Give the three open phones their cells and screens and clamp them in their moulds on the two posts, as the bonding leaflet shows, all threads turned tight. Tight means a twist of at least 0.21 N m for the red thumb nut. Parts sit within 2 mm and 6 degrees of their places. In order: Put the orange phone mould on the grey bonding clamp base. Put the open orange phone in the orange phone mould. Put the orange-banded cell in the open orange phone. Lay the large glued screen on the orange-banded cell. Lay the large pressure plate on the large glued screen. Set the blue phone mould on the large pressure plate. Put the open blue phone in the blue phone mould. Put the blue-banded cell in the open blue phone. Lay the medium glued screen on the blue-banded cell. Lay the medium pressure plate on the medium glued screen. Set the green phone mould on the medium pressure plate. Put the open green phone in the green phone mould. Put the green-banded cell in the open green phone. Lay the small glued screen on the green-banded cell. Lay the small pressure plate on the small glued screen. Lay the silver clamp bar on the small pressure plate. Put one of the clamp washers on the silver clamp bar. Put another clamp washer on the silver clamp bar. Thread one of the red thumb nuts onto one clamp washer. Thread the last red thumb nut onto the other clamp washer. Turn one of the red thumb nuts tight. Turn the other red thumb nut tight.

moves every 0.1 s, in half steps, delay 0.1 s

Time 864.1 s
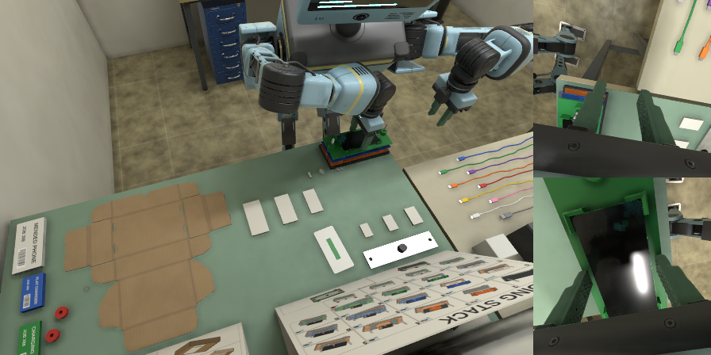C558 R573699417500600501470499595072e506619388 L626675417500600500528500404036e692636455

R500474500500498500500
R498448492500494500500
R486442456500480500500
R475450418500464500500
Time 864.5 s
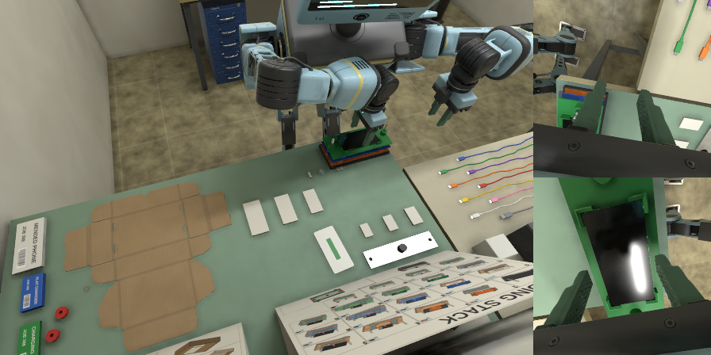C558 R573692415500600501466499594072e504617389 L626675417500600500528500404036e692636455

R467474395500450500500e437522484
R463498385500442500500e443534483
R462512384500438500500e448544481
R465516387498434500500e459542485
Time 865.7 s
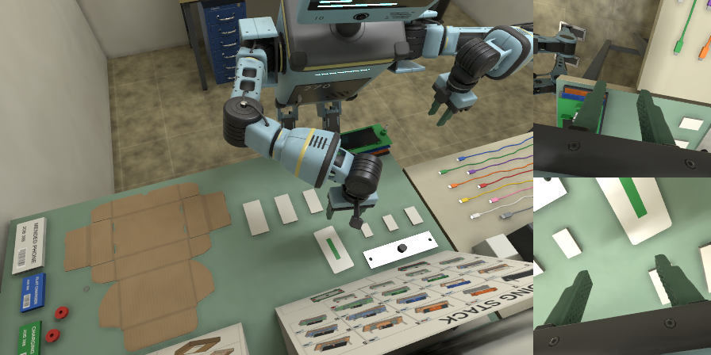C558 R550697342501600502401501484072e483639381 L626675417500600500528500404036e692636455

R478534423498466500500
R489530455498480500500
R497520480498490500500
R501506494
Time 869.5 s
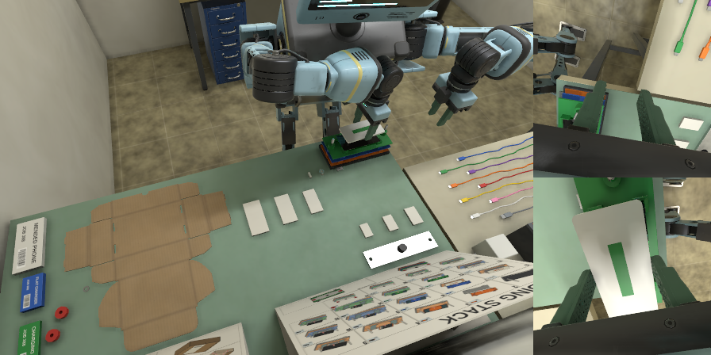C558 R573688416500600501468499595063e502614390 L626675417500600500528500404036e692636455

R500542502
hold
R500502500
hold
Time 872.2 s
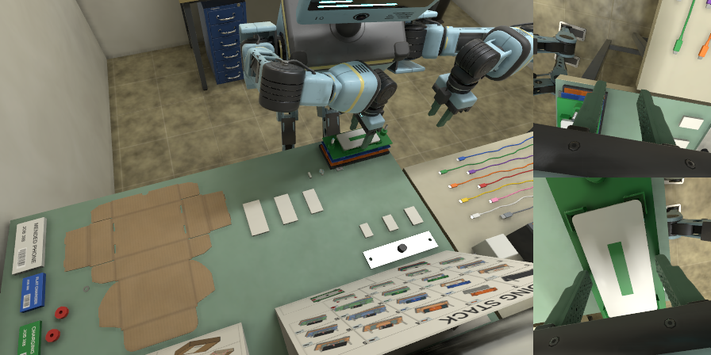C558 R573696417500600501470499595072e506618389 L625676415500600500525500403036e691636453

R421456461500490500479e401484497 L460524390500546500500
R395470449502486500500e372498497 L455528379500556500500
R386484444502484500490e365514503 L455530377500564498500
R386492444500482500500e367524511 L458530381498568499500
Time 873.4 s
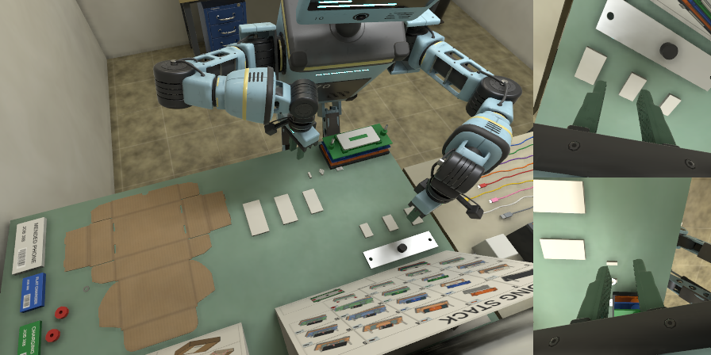C558 R519684391501600501446499584026e443626399 L599693342499600501414499450036e644644404

R502500500 L479528435498526499500
L482534451498520499500
L491528471500512500500
L499512488
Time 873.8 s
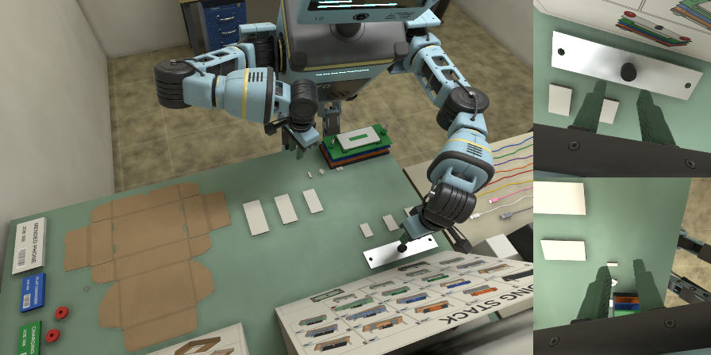C558 R519684390500600501446499584026e443626399 L594699328499600500405499468036e624648399

hold
hold
L500502500
L498516499498500500500
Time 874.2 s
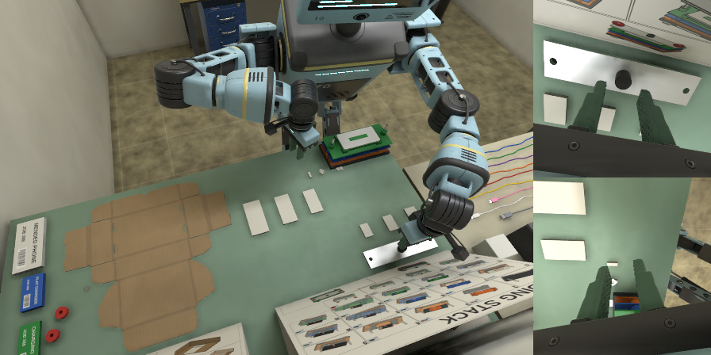C558 R519684391500600501446499584026e443626399 L594701326499600500405499470036e621649398

L498534500
L500540500
L500534500500502500500
L498530500
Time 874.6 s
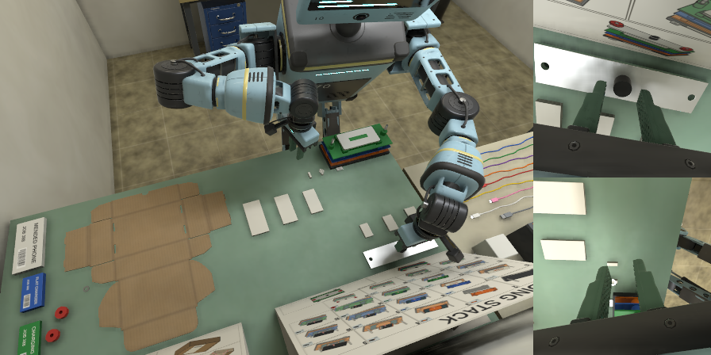C558 R519684391500600501446499584026e443626399 L594707326499600500405499470036e622652398

L498528500
L500516500
hold
hold
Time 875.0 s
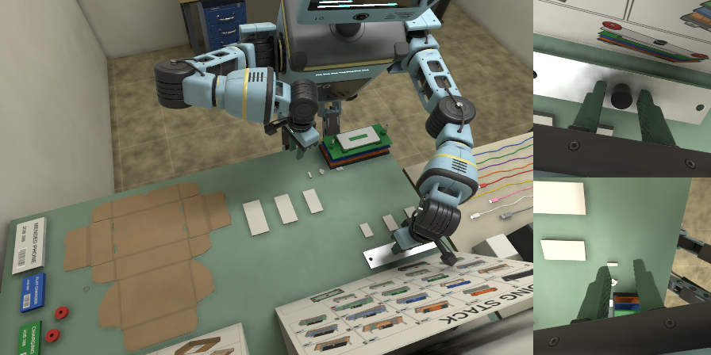C558 R519684391500600501446499584026e443626399 L593712326499600500404499471036e622655398

hold
L500500500500500500478
hold
hold
hold
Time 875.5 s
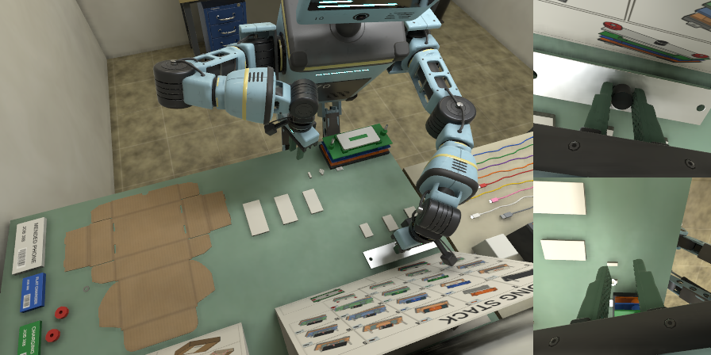C558 R519684391500600501446499584026e443626399 L593712326499600500404499471022e622655398

L500488500
L499468504
L494454518500500500490
L489454542
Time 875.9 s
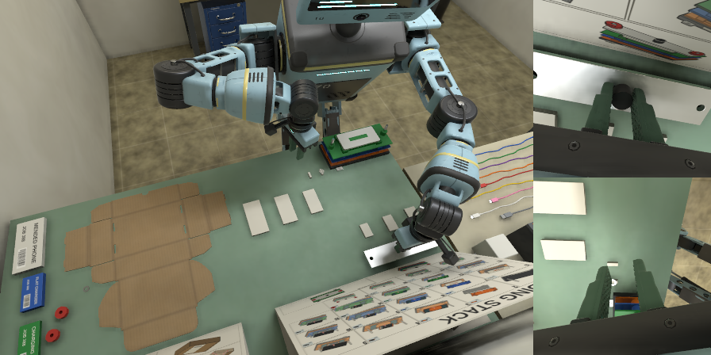C558 R519684390500600501446499584026e443626399 L593709327499600500404499471022e623654398

L487460560
L484464574
L481468585500500500500e567472521
L478468598e563474524
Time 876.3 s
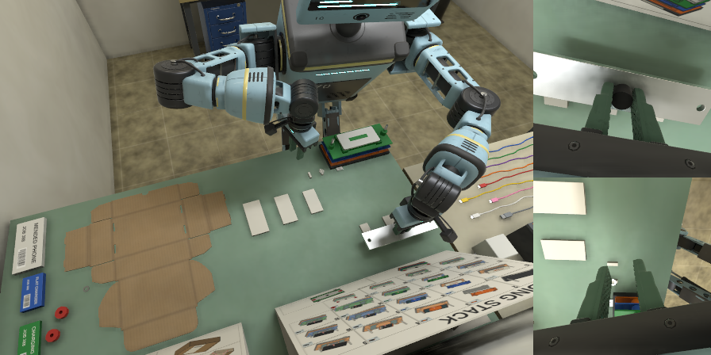C558 R519684390500600501446499584026e443626399 L591701339499600499404499471021e637649401

L474468609e554482522
L473468613e546480522
L474470615
L472466616
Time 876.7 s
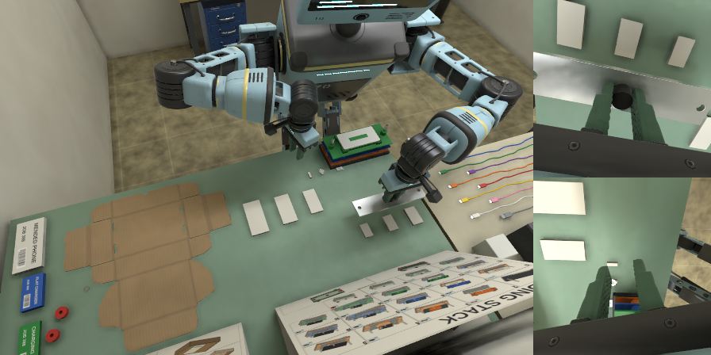C558 R519684391500600501446499584026e443626399 L586695362500600499404500471021e649644406

L474472615
L473470613e511472512
L473470613
L472472616
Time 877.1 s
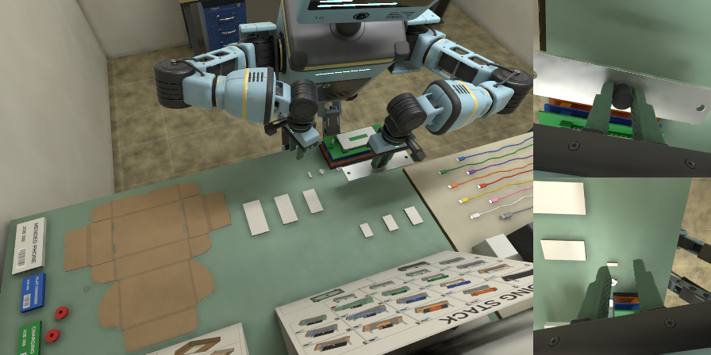C558 R519684390500600501446499584026e443626399 L580688387500600499404500471021e654639409

L472476616
L475486602e479474497
L482504572e483484496
L487514542
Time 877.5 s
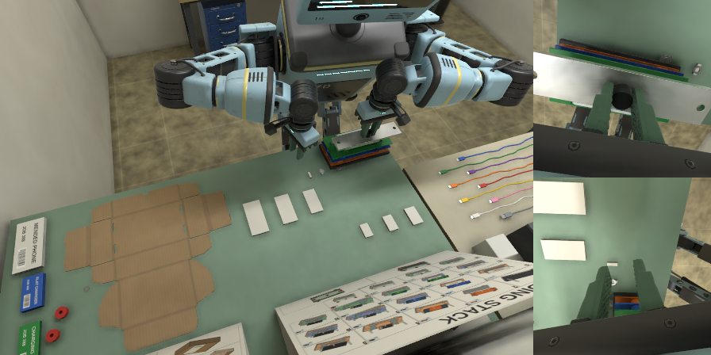C558 R519684391500600501446499584026e443626399 L575684411501600499404500471021e652633410

L494510518
hold
hold
L498504500
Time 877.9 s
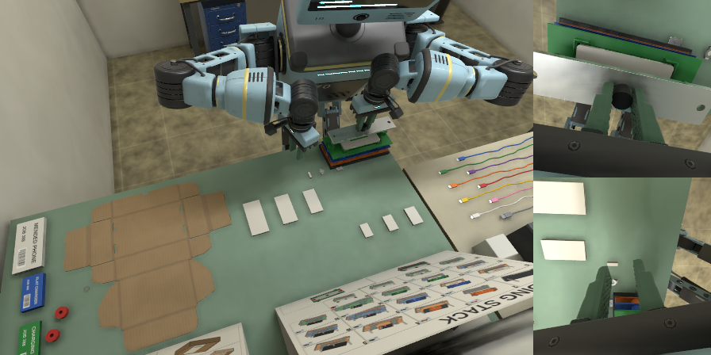C558 R519684390500600501446499584026e443626399 L574686417500600500404500471021e650633409

L499512502498500500500
L500516502
L500518500
L500524500
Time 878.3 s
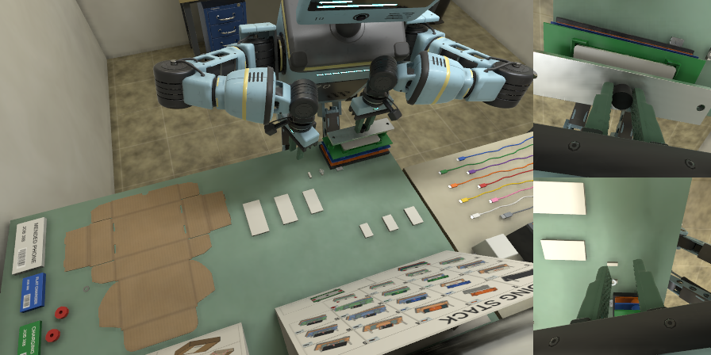C558 R519684391500600501446499584026e443626399 L574689417500600499404500471021e650634408

L500528500
L500522500
L500514500
L500506500
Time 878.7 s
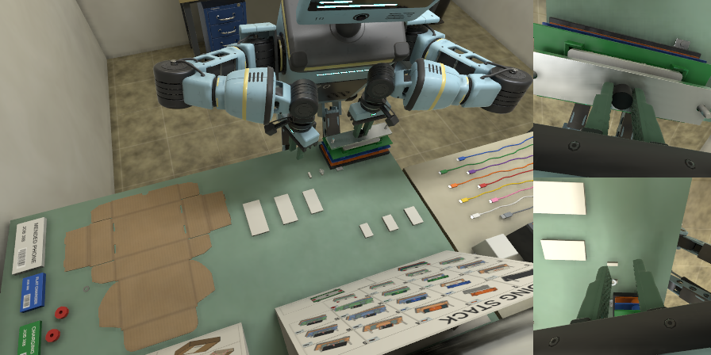C558 R519684390500600501446499584026e443626399 L574694417500600499404500471021e650638408

hold
L500500500
hold
L500502500500500500510
L500502500500500500509
hold
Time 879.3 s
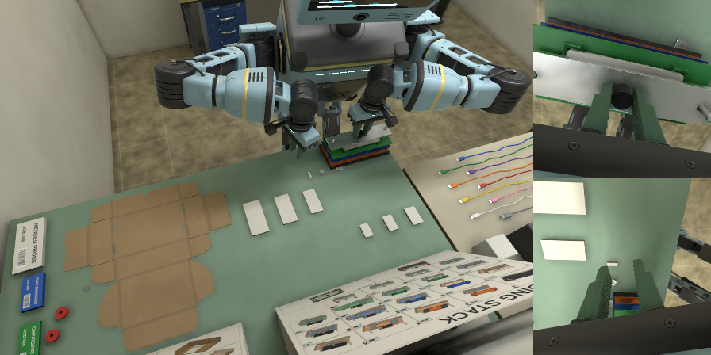C558 R519684391500600501446499584026e443626399 L574695417500600499404500471030e650639407

hold
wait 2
L500472500
L500444500502500500500
L500436500e498460511
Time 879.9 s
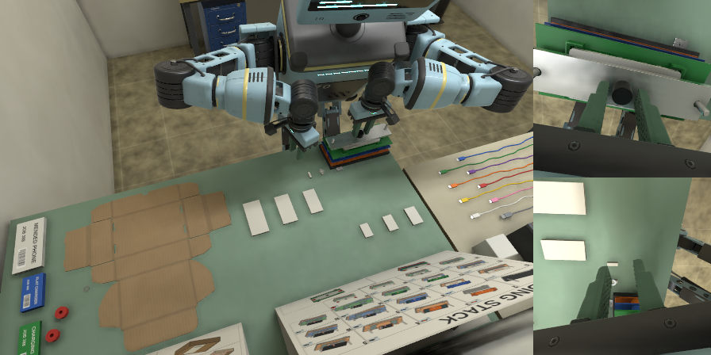C558 R519684390500600501446499584026e443626399 L574691417500600499404500471030e650637408

L500446502e500464510
L500468502
hold
hold
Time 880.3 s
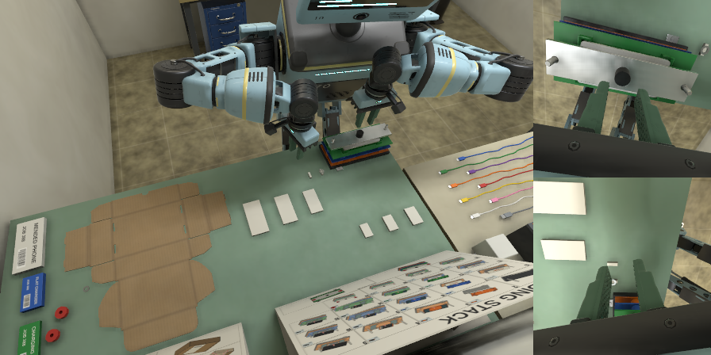C558 R519684391500600501446499584026e443626399 L574681418500600500404500471030e650631410

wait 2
B500497501
B499493504
L498500499 B499488507
B499484509
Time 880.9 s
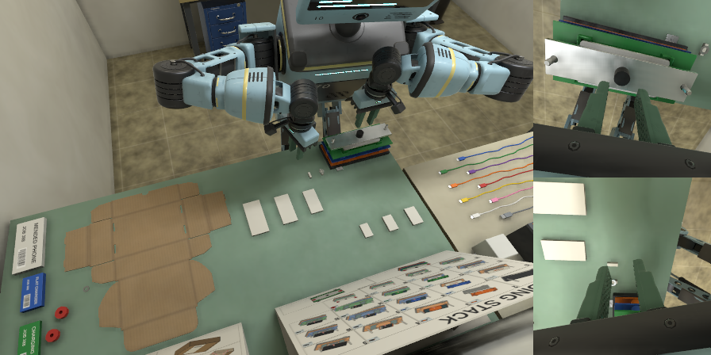C558 R519684390500600501446499584026e442626399 L573682418500600500405500470030e649631410

B498480511
B498475513
B498472515
B497469517
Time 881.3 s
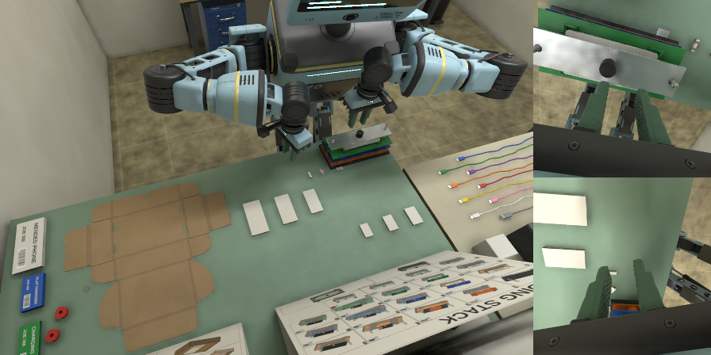C558 R513684389500600501443499582026e437626395 L567682418500600500406500467030e643631413

B497467518
B497465519
B497464520
B498463520
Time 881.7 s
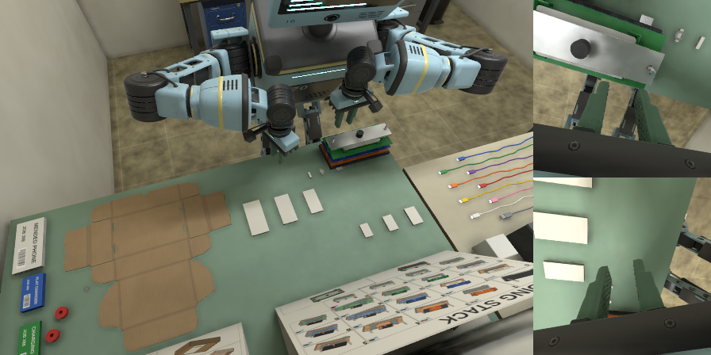C558 R504684386500600501438499579026e427626387 L556681418500600500407500462030e633631417

B498463520
B497464520
B497466519
B497468518
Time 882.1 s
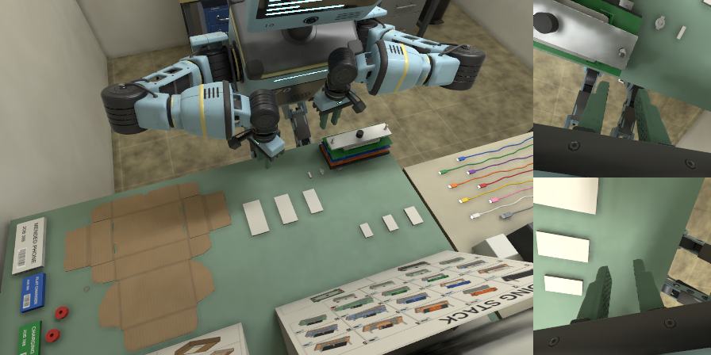C558 R494684381500600501434499575026e418626379 L544682417500600500410500456030e621631421

B498470516
B498474514
B498477512
B498481511
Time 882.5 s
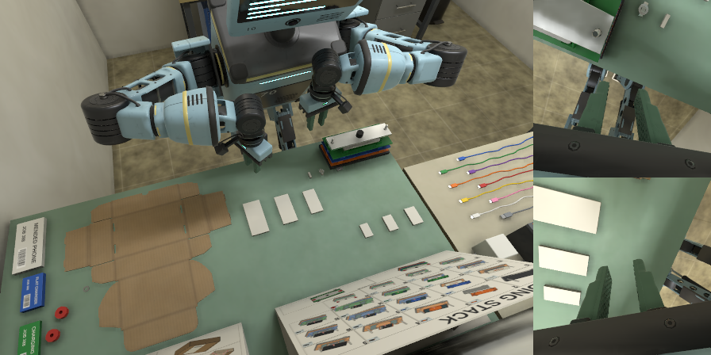C558 R486684378500600501430499571026e410626371 L534681415500600500412500452030e611631423

B499486508
B499490505
B500495503
hold
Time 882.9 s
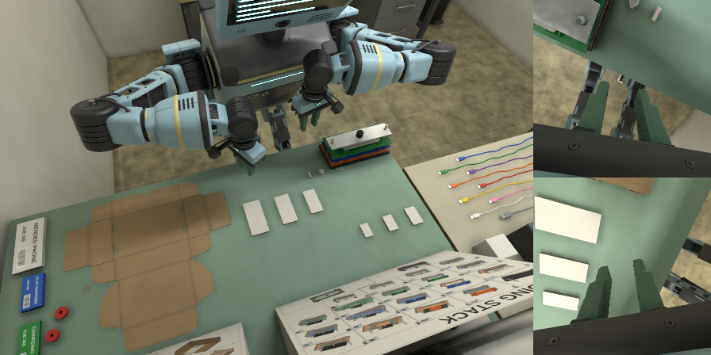C558 R482684376500600501428499570026e407626367 L530681415500600500414500450030e606631424

hold
hold
hold
hold
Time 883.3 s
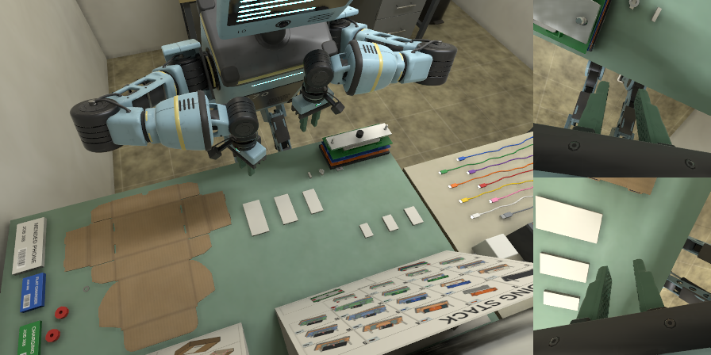C558 R483684376500600501428499569026e407626367 L530682415500600500414500449030e606631425

L517506476500506500500
L535516447500514500496
L553526420500524500500
L561538408500530500500e525544511
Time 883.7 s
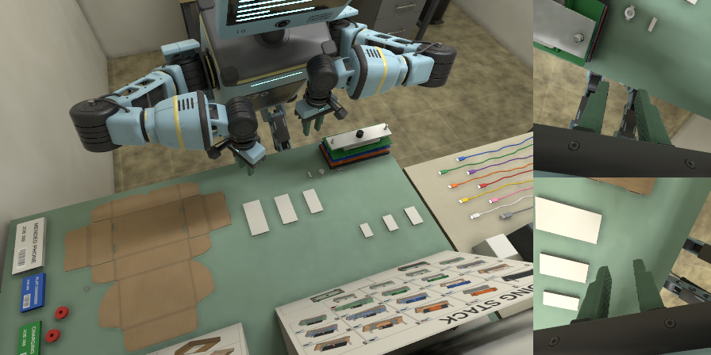C558 R483684376500600501428499569026e407626367 L533683409500600500411500454030e608634425

L545560430500524500500e516546507
L524578463500514500500e508544500
L509578488
L501562496
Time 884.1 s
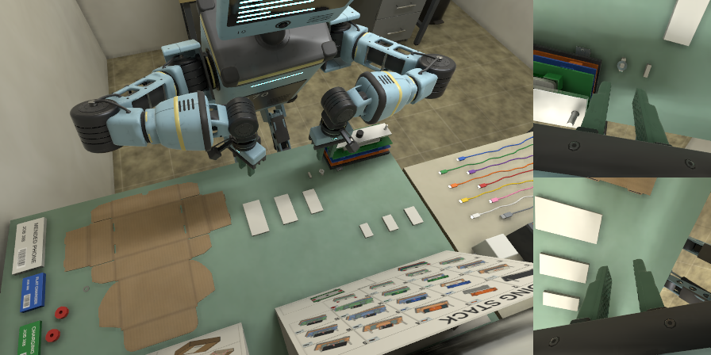C558 R483684376500600501428499569026e407626367 L543695394500600501405500470026e612644427

L498536500
L498510500
hold
hold
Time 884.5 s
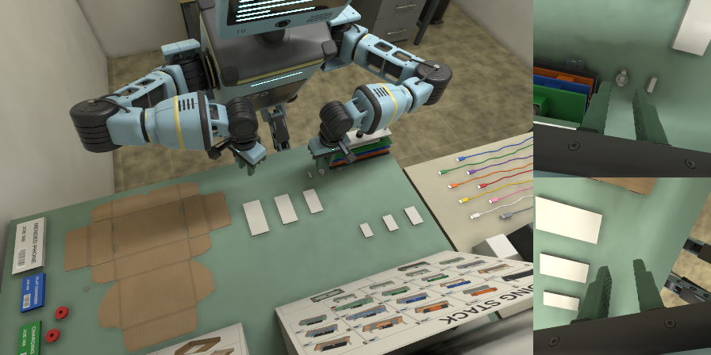C558 R483684376500600501428499569026e407626367 L543704394500600501405500470026e612649426

L502520500
L502540500
L502544500
L500534500
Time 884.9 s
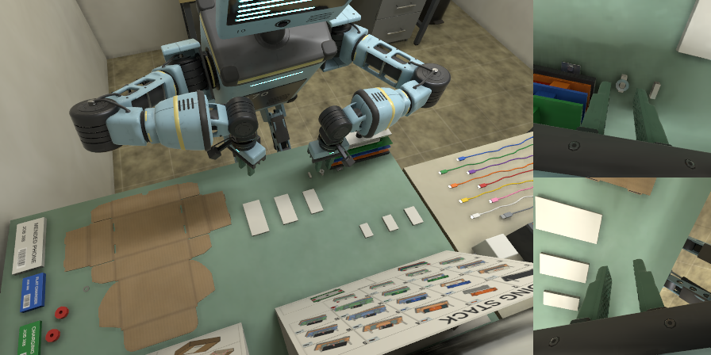C558 R483684376500600501428499569026e407626367 L543709394499600501405500470026e613651426

L500520502
L500506500
hold
hold
L500500500500502500486
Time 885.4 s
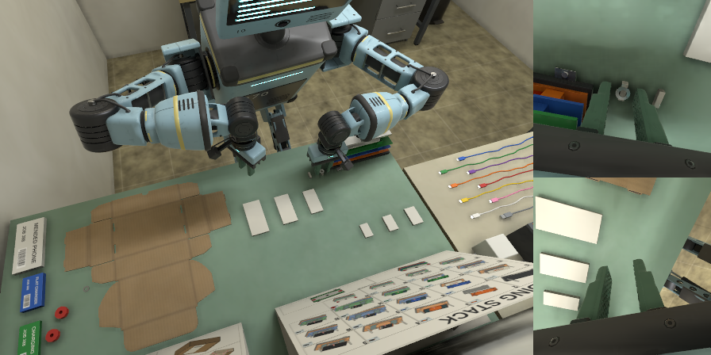C558 R483684376500600501428499569026e407626367 L543713394499600501405500470026e613654426

hold
hold
hold
L500488500
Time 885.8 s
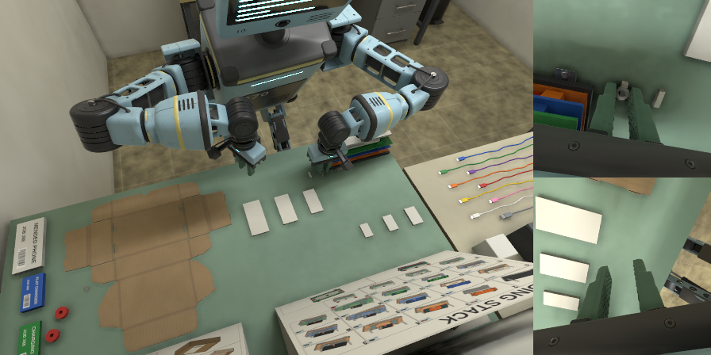C558 R483684376500600501428499569026e407626367 L543713394499600501404500471015e613654426

L500468500500500500495
L500450500
L500442500
L500438500
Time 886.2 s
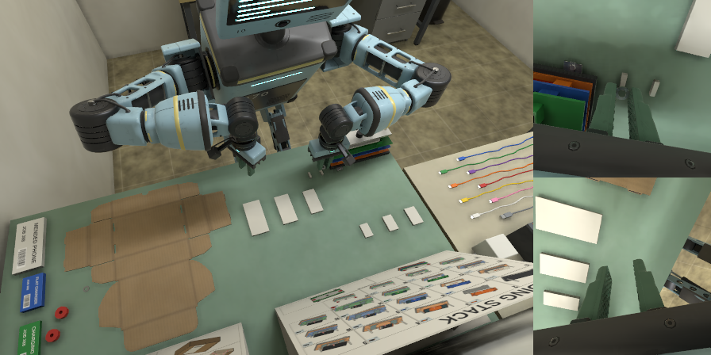C558 R483684376500600501428499569026e407626367 L543705394499600501404500471015e613651427

L500438500e499460502
L507438504
L524442515
L552454529
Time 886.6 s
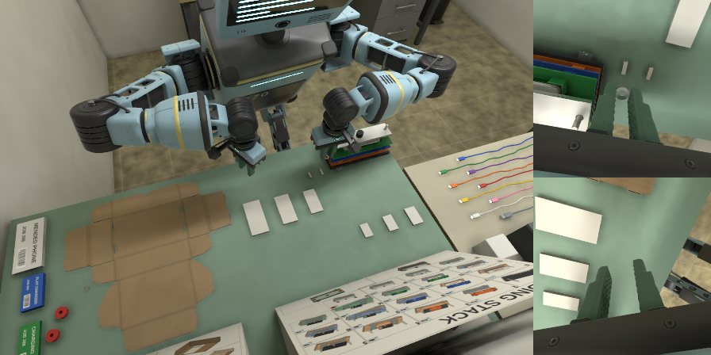C558 R483684376500600501428499569026e407626367 L544691395500600501404500471015e613643428

L583468546
L600480559e570502599
L605488562e570506613
L605492562e558510618
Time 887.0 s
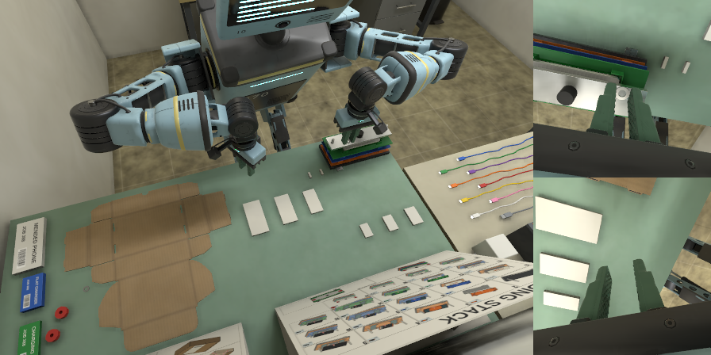C558 R483684376500600501428499569026e407626367 L562685405499600500404499471015e625641443

L605494562e550514624
L604498560e537520625
L604504558e525518624
L583514548
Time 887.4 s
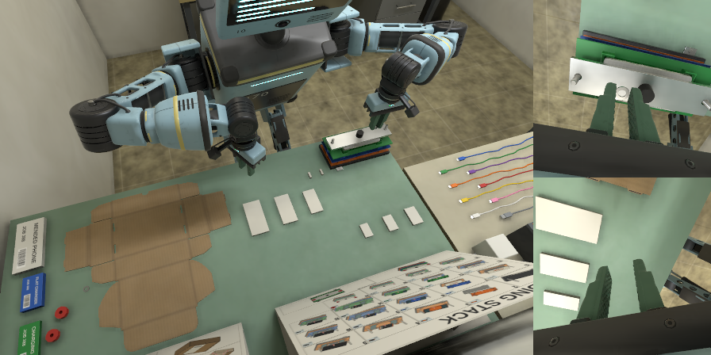C558 R483685376500600501428499569026e407626367 L585684418499600500404499471015e636644471

L552522531500500498500
L528522516
L512512506
hold
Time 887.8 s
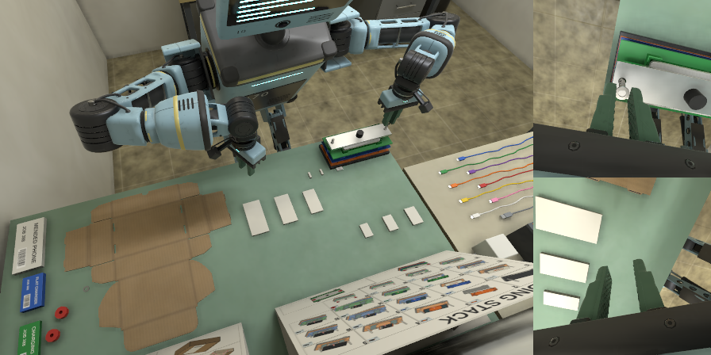C558 R483684376500600501428499569026e407626367 L596688424500600500404500471015e638648487

L498500499
hold
L500504498
L500510498
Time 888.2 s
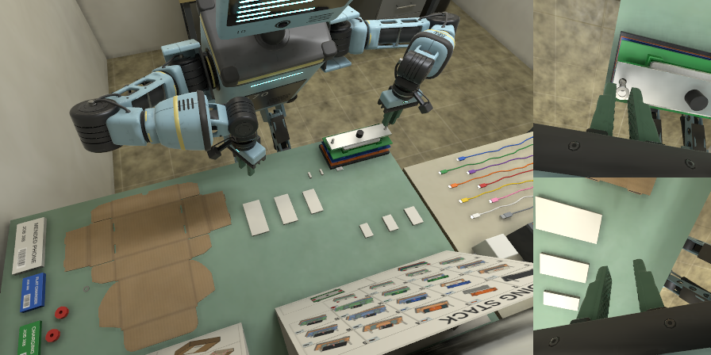C558 R483684376500600501428499569026e407626367 L596688424500600500404500471015e638648487

L500518498
L500522498
L500524500
L498522500
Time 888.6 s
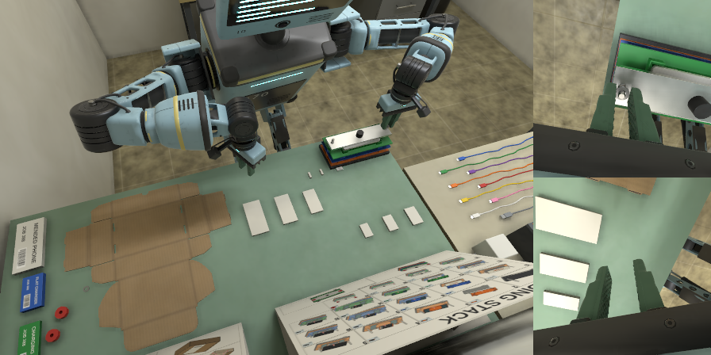C558 R483684376500600501428499569026e407626367 L595692424500600500404500471015e638649487

L498514500
L500504500
hold
L500500500
hold
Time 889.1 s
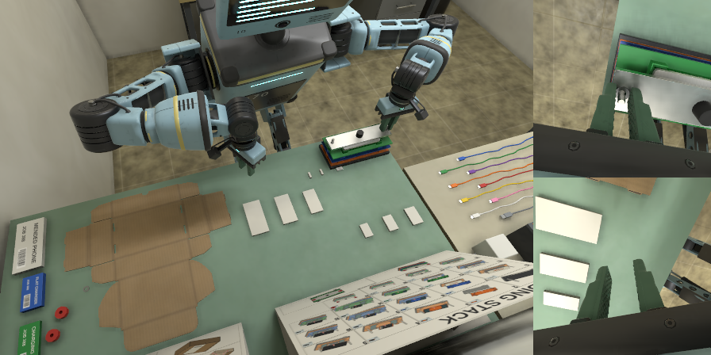C558 R483684376500600501428499569026e407626367 L595695424500600500404500471015e638650488

L500500500500500500510
L500500500500500500506
hold
hold
hold
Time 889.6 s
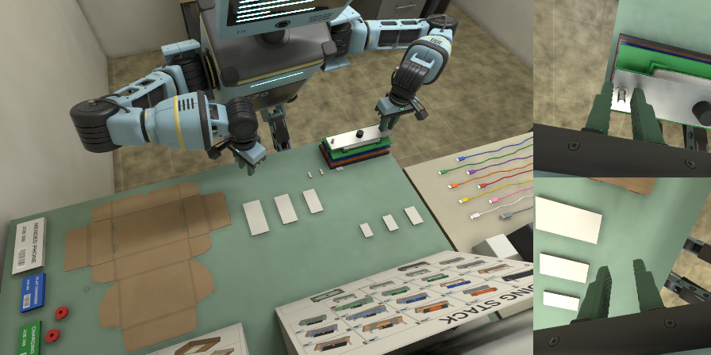C558 R483684376500600501428499569026e407626367 L595695424500600500404500471021e638650488

hold
L504500501
L509502502
L507502503
hold
L498500500
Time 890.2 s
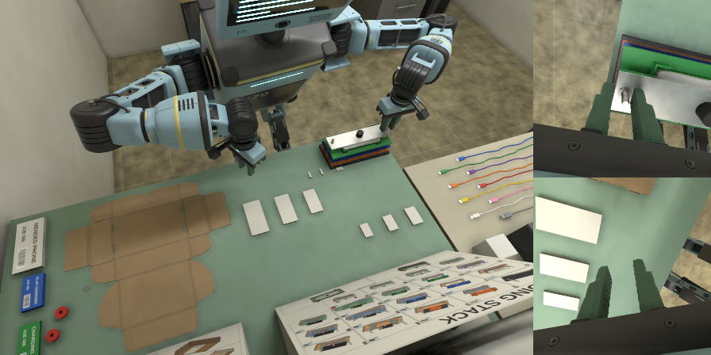C558 R483684376500600501428499569026e407626367 L596695424499600500404499471022e638651489

L496500499
hold
hold
hold
